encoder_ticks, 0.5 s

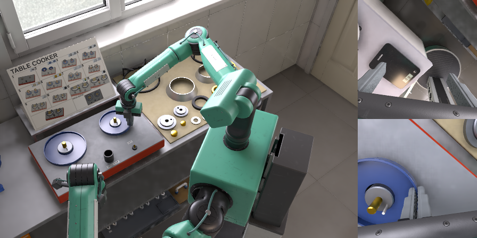R joints 96 47 -113 105 -91 71 -47, 566 -245 92, 0 0 -100, -97 -26 0, 4. L joints 101 70 -77 130 -72 105 -117, 406 311 322, 0 0 -100, 0 -100 0, 110. Torso joints 616. Base. Camera -18 764 1428, 22 -63 -75, -93 -36 3
3144,2584,767,3246,1014,2859,1508,4,3198,2841,1169,3525,1230,3243,716,110,616,0,0,2048

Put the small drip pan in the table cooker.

3136,2582,765,3242,1008,2853,1508,16,3198,2841,1169,3525,1230,3243,716,110,616,0,0,2048
